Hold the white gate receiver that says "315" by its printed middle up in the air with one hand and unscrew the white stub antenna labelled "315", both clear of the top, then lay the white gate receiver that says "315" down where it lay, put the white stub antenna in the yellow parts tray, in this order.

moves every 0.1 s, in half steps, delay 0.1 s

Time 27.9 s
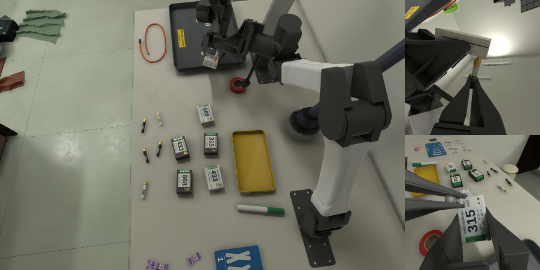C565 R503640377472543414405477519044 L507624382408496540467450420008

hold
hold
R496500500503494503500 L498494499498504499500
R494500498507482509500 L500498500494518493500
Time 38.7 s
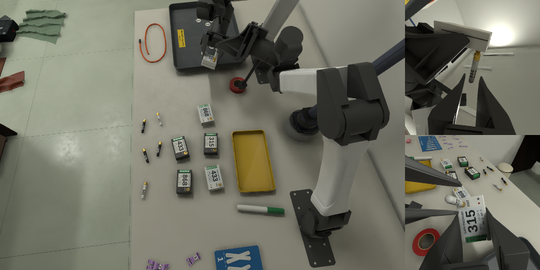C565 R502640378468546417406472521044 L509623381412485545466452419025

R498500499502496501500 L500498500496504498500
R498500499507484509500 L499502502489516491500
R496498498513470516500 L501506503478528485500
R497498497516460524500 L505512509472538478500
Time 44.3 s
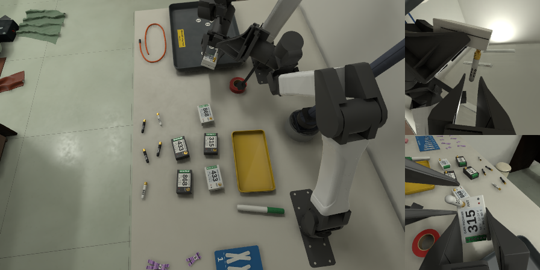C565 R502640378466546418407471522044 L509623381414482547466452419025

R495496496518460525500 L504512510469536476500
R503498493520454530500 L505526515465542470500
R506498492520452530500 L508540516460546466500
R507500492520450530500 L513548516461550463500
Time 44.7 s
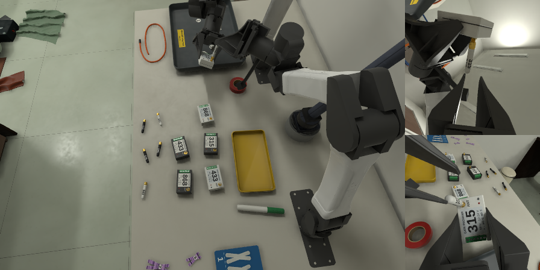C565 R499639377475549416408460504044 L508619381419492558453449428025

R509498493520450530500 L516550513463552459500
R511498494520450530500 L519548512467552459500
R513498495519450527500 L521546511470554457500
R513498495519450527500 L524546510472556458500
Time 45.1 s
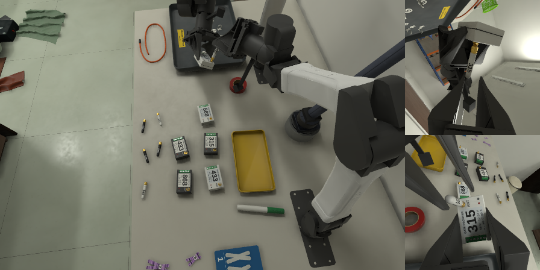C565 R499638376487554417417448479044 L507621382433511573433449446025

R513500495519450527500 L527544509474558459500
R513500495519450527500 L529538508477558460500
R513500495520450525500 L531534508477560462500
R513500495518450525500 L534530507478560465500
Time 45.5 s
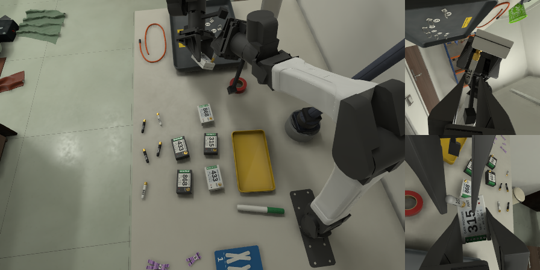C565 R499638375498560420433439457044 L506624383454528584416457468025

R512500496521450524500 L532528507476560469500
R514502497520450525500 L533530505475562472500
R515502500520450525500 L532528502471562475500
R514502502518456520500 L531526498474554479500
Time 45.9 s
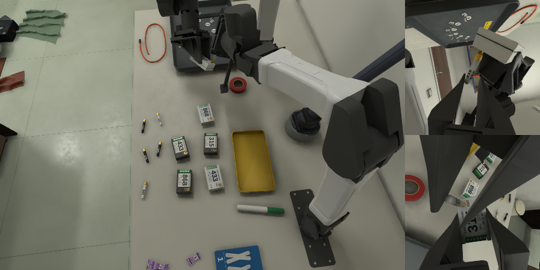C565 R499637373507567426454436439044 L507625385480539590406467493025

R514504503514468512500 L531524493480542485500
hold
L522520489490516494500
L516516493493510495475
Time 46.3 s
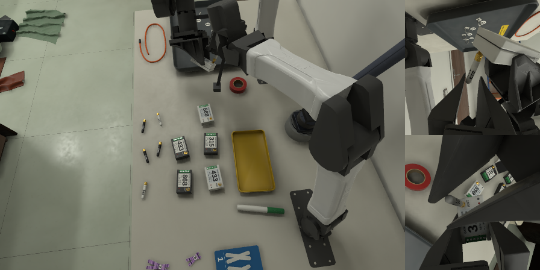C565 R500637372512572431469437429044 L509627385499547588405473513025

hold
hold
hold
R501500503497504497500 L501506498500492500500
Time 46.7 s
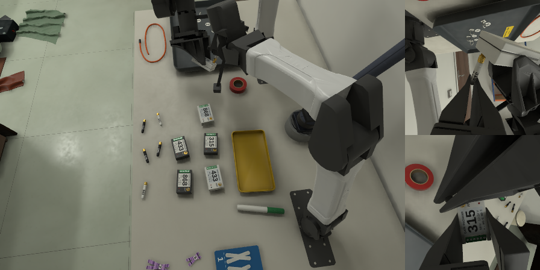C565 R500637373513572432469438428044 L511627385502548588405473517007

R500500504493516491500 L499506497506480502500
R500500506489528485500 L496504494510466506500
R498500506485538479500 L492500493514454508500
R494498504482542480500 L489498491514446508500
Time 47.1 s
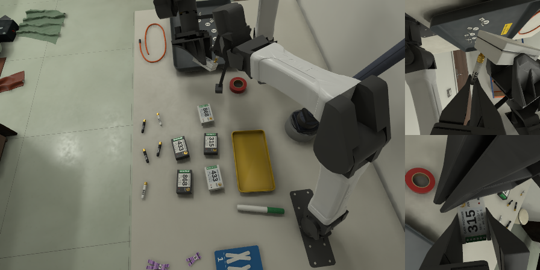C565 R501638374512571430461439431044 L512627385496544590406468512007

R492500503482544480500 L486500488513442510500
R488500502482544482500 L482500486513442512500
R485500500482546482500 L479500483514442514500
R483500500482546482500 L479500483515442517500
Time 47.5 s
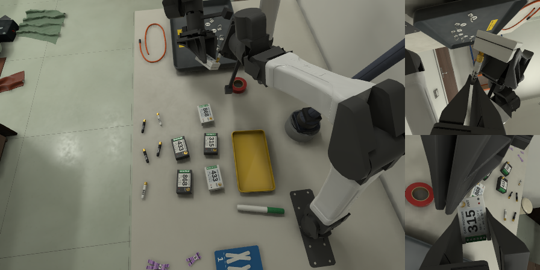C565 R502639376507564424441441445044 L512627385475536590409460490007

R480498501482548482500 L477500482517442518500
R480496501481548484500 L477496482518444520500
R480492501479548483500 L479492483519446523500
R482492501480548481500 L481488484520448525500
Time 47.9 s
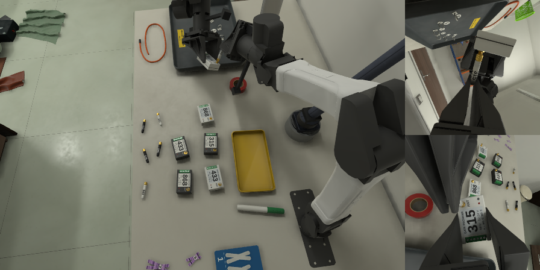C565 R503640376497560420425446463044 L512627384453526584418453469007

R484492502480548481500 L481486484523448529500
R484492502480550479500 L483484484526452532500
R486492503479550478500 L485480485527454535500
R487492501478550476500 L485478485529456535500
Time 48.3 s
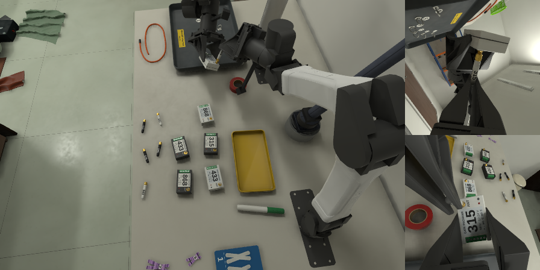C565 R503641377485555418415451483044 L511627383434511574432448448007

R489490500476550475500 L488472487531458534500
R493488501475550472500 L491470485534458533500
R496488500473550470500 L493468484538460533500
R497488501473542470500 L495468485534466529500
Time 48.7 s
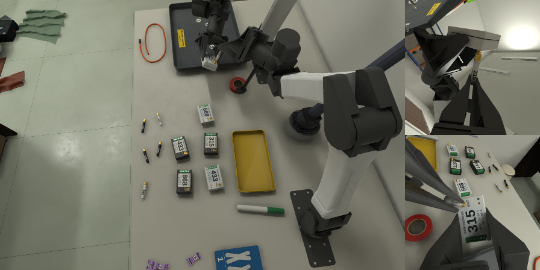C565 R502642378471552420410457505044 L510627383421493561451448430007

R496488498476532475500 L497470486526476521500
hold
hold
hold
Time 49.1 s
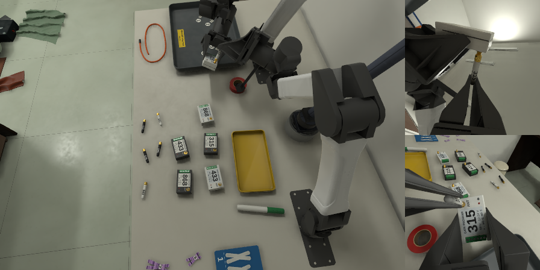C565 R503641378464548420409465521044 L510625382416479550464453420007

L500484494504496506518
hold
hold
R498496499
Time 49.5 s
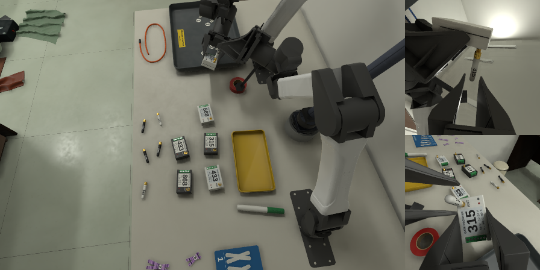C565 R502641378463548420408469523044 L510623381416477549466453419025

R498496499501494503500 L499498497500504496500
R497494497505480509500 L496500498493516486500
R495494496509466515500 L496504498486528477500
R499496493512454518500 L500510506480538470500
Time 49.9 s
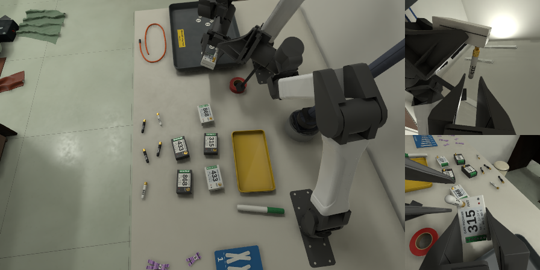C565 R501640378466548419408468520044 L509622380416478550464453419025

R504498491515448521500 L503526514472546467500
R508500490517446522500 L507538516467548465500
R510500491517446522500 L512546518463550463500
R512500492517446522500 L515552517461552463500
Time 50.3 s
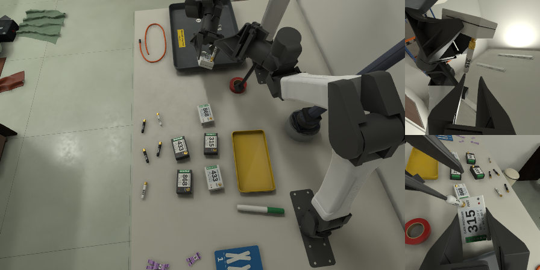C565 R499639377480550416409458497044 L507619380424492565446453430025

R514500493518446520500 L517552516459552462500
R514498493518446518500 L520552515458552461500
R516496493518446518500 L523552514457554463500
R517496494518446518500 L527552509458554466500
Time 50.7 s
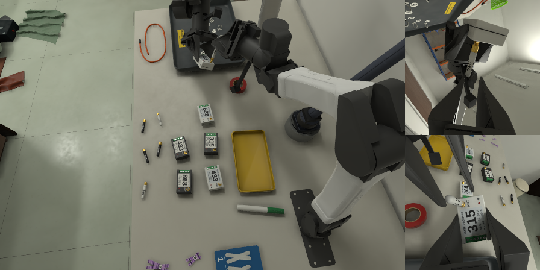C565 R498639375495556417418450471044 L506621382439511579427454450025

R517498496518446518500 L528550505460556466500
R516498498520448519500 L531544504463558468500
R516498498520448521500 L533536503468560467500
R516498498520450521500 L533538503467562469500
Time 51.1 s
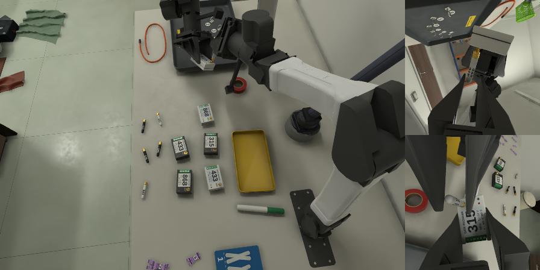C565 R499638374508563423434445448044 L506623383460529587413458474025

R516498498519450523500 L535540499467562469500
R515500500519450523500 L536540497469562470500
R514500502518456518500 L535536495472554473500
L532534491479540478500
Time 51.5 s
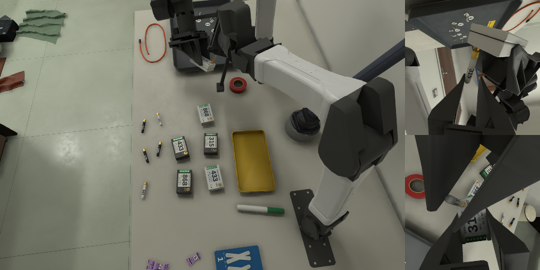C565 R499637373516571431456443431044 L507624385486541590406467500025

hold
hold
R508502506503496499500 L518516492494510493475
L512510496
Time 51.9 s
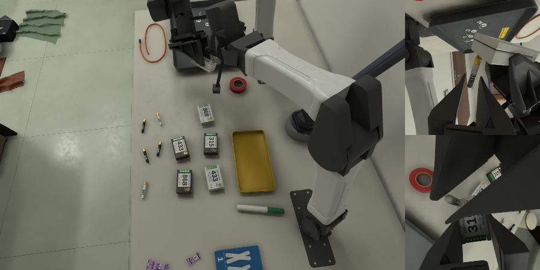C565 R500638373520575436465445424044 L509627384500548588404474514024

hold
R502500501 L507506499497502497500
R499500502497506497500 L506506496500494500500
R498500504493518491500 L504504495504480506500
